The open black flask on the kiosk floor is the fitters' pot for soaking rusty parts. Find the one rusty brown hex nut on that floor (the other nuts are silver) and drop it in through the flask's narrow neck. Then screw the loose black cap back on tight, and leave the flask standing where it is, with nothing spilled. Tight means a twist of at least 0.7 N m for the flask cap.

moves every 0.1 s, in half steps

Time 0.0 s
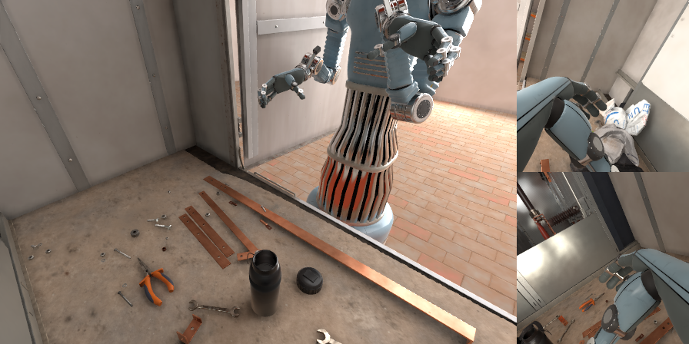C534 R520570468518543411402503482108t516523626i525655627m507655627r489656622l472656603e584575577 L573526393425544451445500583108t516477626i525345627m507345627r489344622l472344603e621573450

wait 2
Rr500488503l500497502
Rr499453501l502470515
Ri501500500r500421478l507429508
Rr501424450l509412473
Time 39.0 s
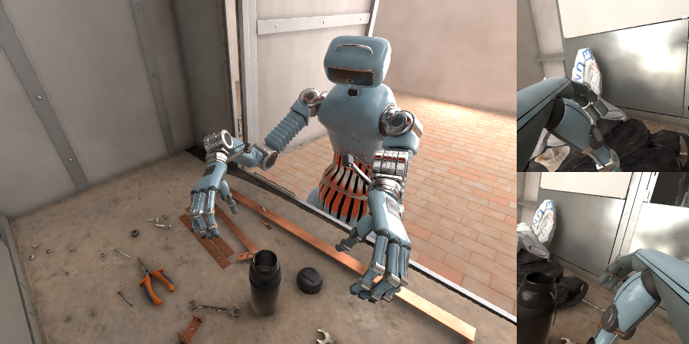C534 R476616368538585462469473409108t516526627i525651627m507652628r489652623l472654605e502631472 L542604326442580484501521598096t516467627i525355628m506355627r489354622l472351606e598641396

R497518505491512467500 L491534530502508484500
R497520505491512467500 L488546541502512480500
R498520503491512467500 L485554548503514475500
R497520500491512467500 L482562553504516473500
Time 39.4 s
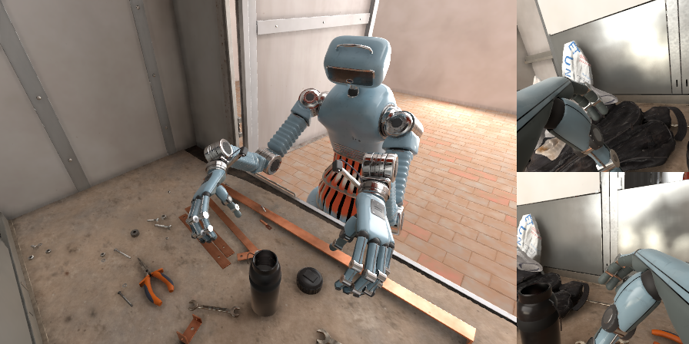C534 R476620369554570453454477414108t516526627i525651627m507652628r489652623l472654605e507637473 L540614334454588489512519597096t516467627i525355628m506355627r489354622l472351606e600645399

R499520502493510468500 L482564556502516472500
R498518503493510468500 L484564555504516471500
R498520503491512467500 L484564550505516472500
R498520503491512467500 L484562547505516472500
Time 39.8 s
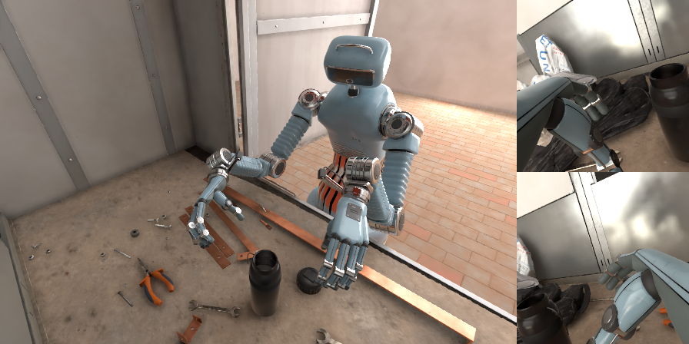C534 R476624369565551444442485420108t516526627i525651627m507652628r489652623l472654605e512642474 L537629347473596495527512595096t516467627i525355628m506355627r489354622l472351606e603650402

R500522503491512467500e516526516 L484562543502516472500
R500520503493512468500e511524520 L488558538502516472500
R500518503494510471500e507520517 L490552532505514476500
R502512501493508478500e506514516 L490540525504512481500
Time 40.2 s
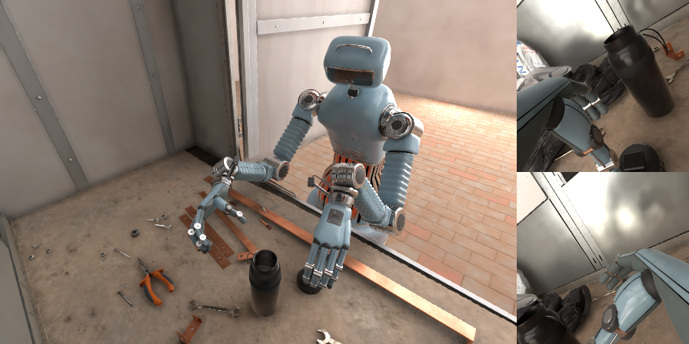C534 R476627369570531436433496426108t516526627i525651627m507652628r489652623l472654605e515648477 L535642355493600499539504592096t516467627i525355628m506355627r489354622l472351606e604652404

R499508502496504485500 L493528517502508487500
R499504502497502490500 L498516510500504493500
R502502501 L499508504
hold
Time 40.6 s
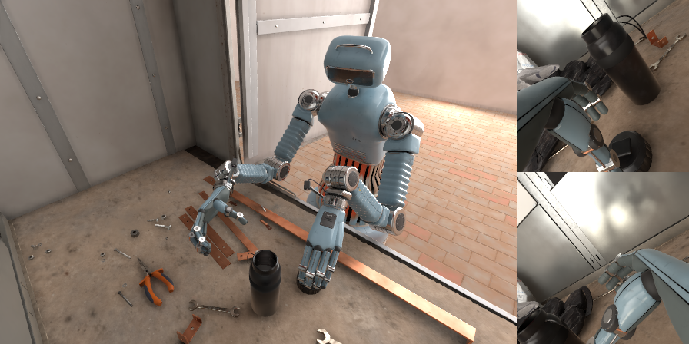C534 R476629369570524433431500427108t516526627i525651627m507652628r489652623l472654605e516649479 L534647358500600500543500590096t516467627i525355628m506355627r489354622l472351606e605652405

hold
hold
hold
hold
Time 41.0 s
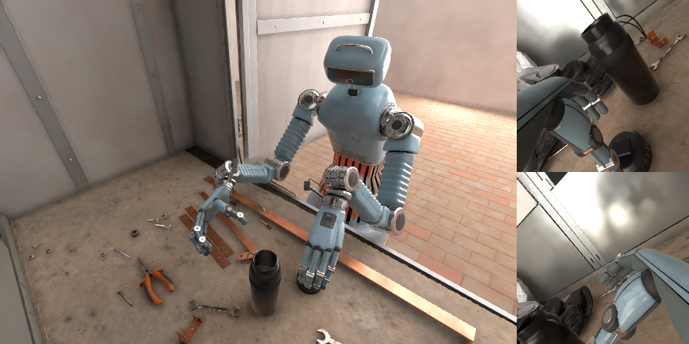C534 R476629369570524433431500427108t516526627i525651627m507652628r489652623l472654605e516649479 L534647358500600500543500590096t516467627i525355628m506355627r489354622l472351606e605652405

L502496501
hold
hold
hold
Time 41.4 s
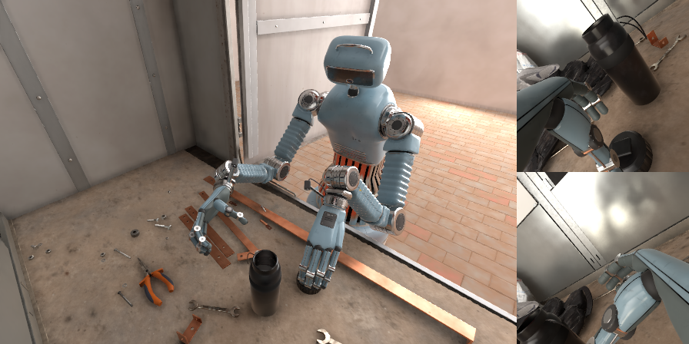C534 R476629369570524433431500427108t516526627i525651627m507652628r489652623l472654605e516649479 L534647358500600500543500590096t516467627i525355628m506355627r489354622l472351606e605652405

L500510500t500495500i500505500m500505500r500505500l500505500
L499524502
L500542503t500499500i500499500m500501500
L502552501t500497500i500503500m500502500
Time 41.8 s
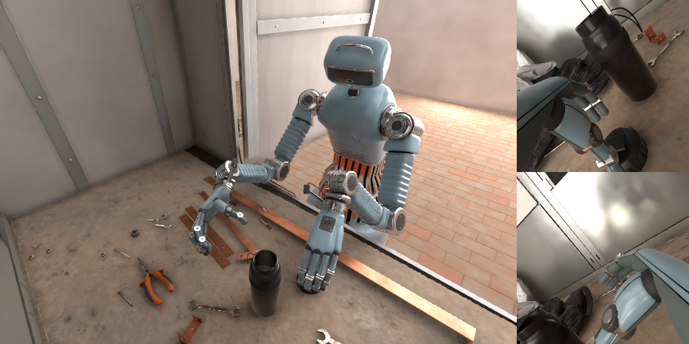C534 R476629369570524433431500427108t516526627i525651627m507652628r489652623l472654605e516649479 L534652358500600500543500590087t517463627i525359628m506359627r489358622l472356607e607655407

L500550500t500499500i500501500m500501500e525516513
L500542500t500499500e520512509
L502528501
R500498500 L502514501
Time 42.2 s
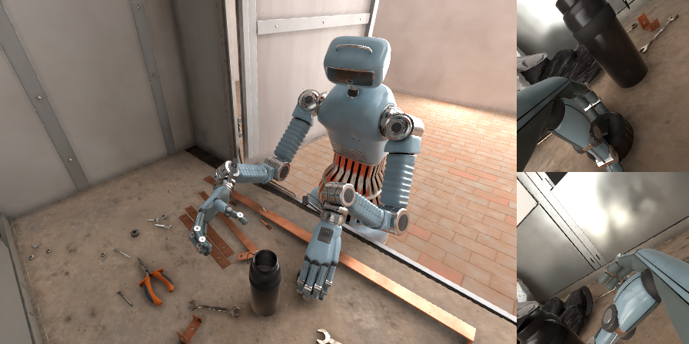C534 R476629369570524433431500427108t516526627i525651627m507652628r489652623l472654605e516649479 L534661358500600500543500590086t517462627i525360628m506360627r489358622l472356607e611658410

L500506500
L500502500
hold
hold
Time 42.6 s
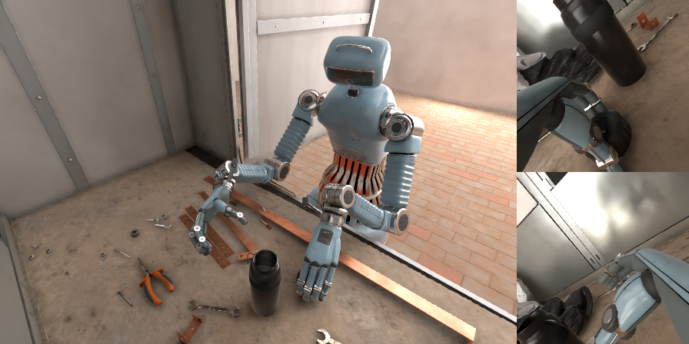C534 R476629369570524433431500427108t516526627i525651627m507652628r489652623l472654605e516649479 L534662358500600500543500590086t517462627i525360628m506360627r489358622l472356607e612658410

Lt500495500i500505500m500505500r500505500l500505500
hold
Lt500495500m500505500r500505500
Li500505500m500505500r500505500l500504499
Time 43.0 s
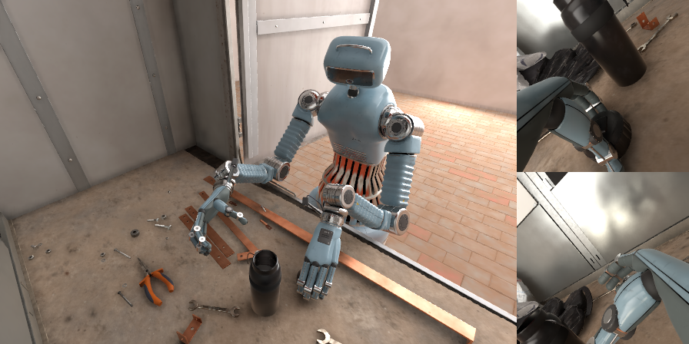C534 R476629369570524433431500427108t516526627i525651627m507652628r489652623l472654605e516649479 L534662358500600500543500590076t517456628i525364628m506364627r489363622l472361607e612658410

Li500501500m500501500r500506500l500505500
Lt499494500i500504500m500502500
Lt500487501i500508501m500504500l500502500
Lt500483501i499512501m500507500
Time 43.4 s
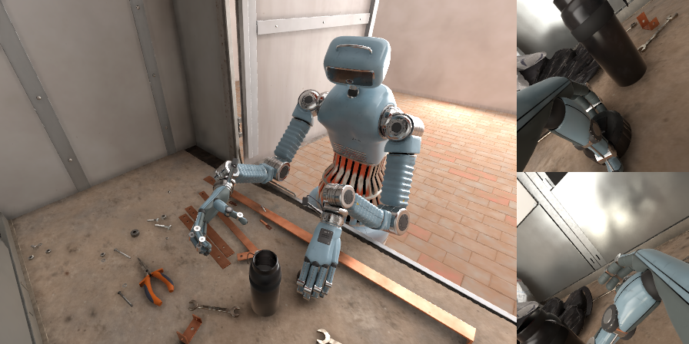C534 R476629369570524433431500427108t516526627i525651627m507652628r489652623l472654605e516649479 L534662358500600500543500590072t516453628i525365627m506365627r489369622l472366606e612658410

hold
Lt500485500i499514501m500510500r500502500l500502500
L500496500
L500488500
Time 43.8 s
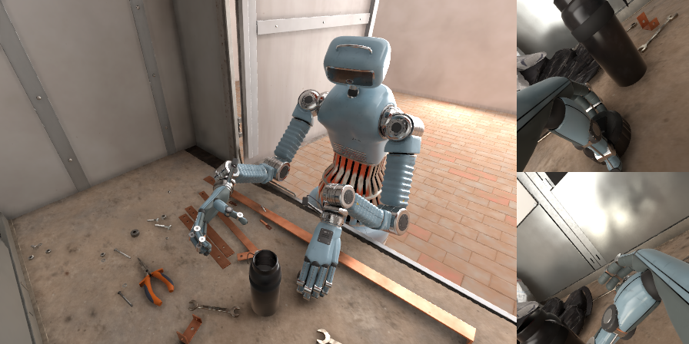C534 R476629369570524433431500427108t516526627i525651627m507652628r489652623l472654605e516649479 L534662358500600500543500590068t516450629i525365628m506364627r489370622l473368606e612658410

L499474502500498500500
L497456500497494500500
L494436498493490503500
L490420498490486503500
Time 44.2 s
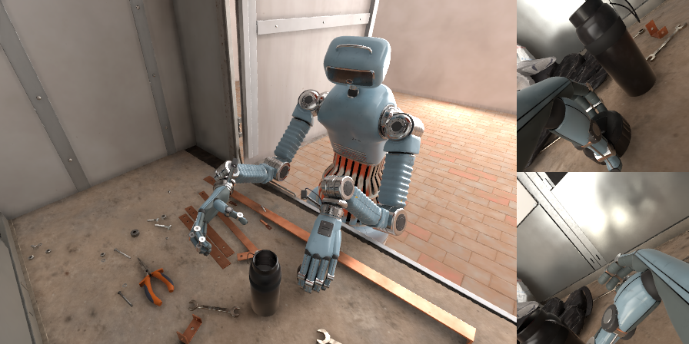C534 R476629369570524433431500427108t516526627i525651627m507652628r489652623l472654605e516649479 L534653357499600498539503592068t516450629i525365628m506364627r489370622l472368606e607655408

L487408498488484504500
L485402497486480502500
R504504498 L483400496486478502500
R510512492e495502511 L480402493488478504500
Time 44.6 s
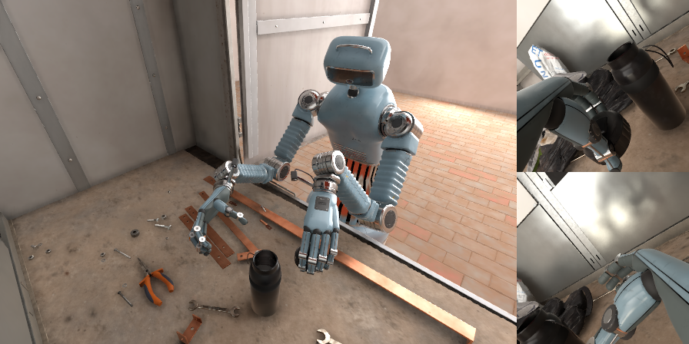C534 R476629369570524433431500427108t516526627i525651627m507652628r489652623l472654605e516649478 L530632356497599487525513596068t516450629i525366628m506364627r489370622l472368606e593646402

R520526482e496506512 L472408488492478504500
R528542474e504508508 L461418482499478502500e414434501
R541554463e510508502 L448434476504476501500e403432522
R551556452e511504498 L435450471510474500500t502487500e409420524
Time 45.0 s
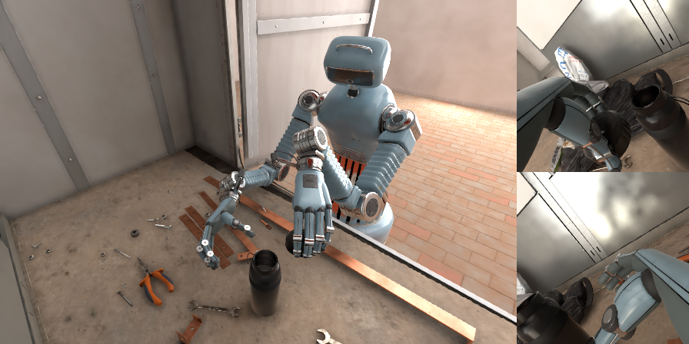C534 R483638363570524433431500427108t516526627i525651627m507652628r489652623l472654605e517650480 L522614352498599486506514599068t516450629i525365628m506364627r489370622l472368606e574631402

R558552445e509500491 L431472469513476499500
R558542445e502492487 L433494467514478500500
R556528449e503488482 L440508470513482502500
R549518454e503486478 L453514477510486502500
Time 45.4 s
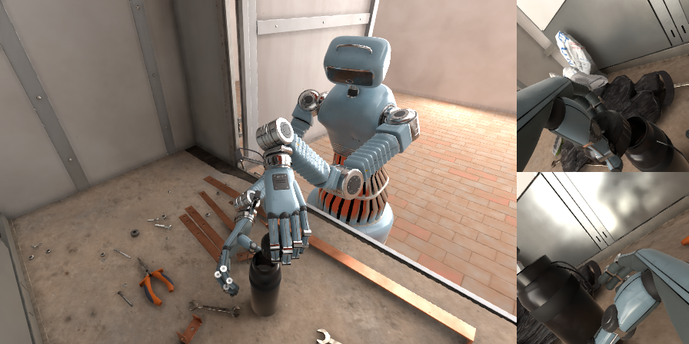C534 R495647351570524433431499427108t516526627i525651627m507652628r489652623l472654605e518649477 L507611346501600497489503599068t517450629i525366628m506365627r489371622l472368606e560611406

R543512460e501486478 L467518484506492502500
R535506468e498484482 L480516491
R526500477e502488484 L491510496500500503500
R519500484e506494487
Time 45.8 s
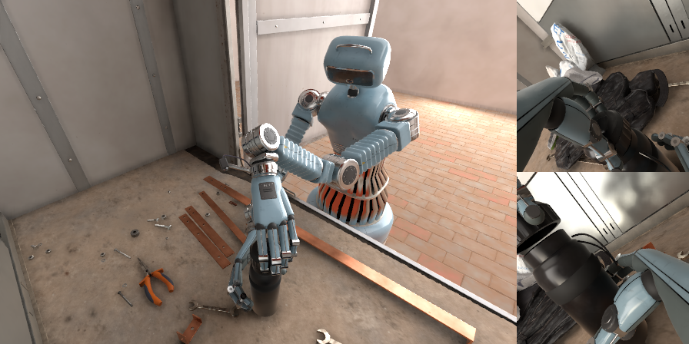C534 R503649343570524433431500427108t516526627i525651627m507652628r489652623l472654605e518646473 L503614343500600500484500599068t517450629i525366628m506365627r489371622l472368606e557605408

R511500491e506496492
Re502498497 L500500500
hold
hold
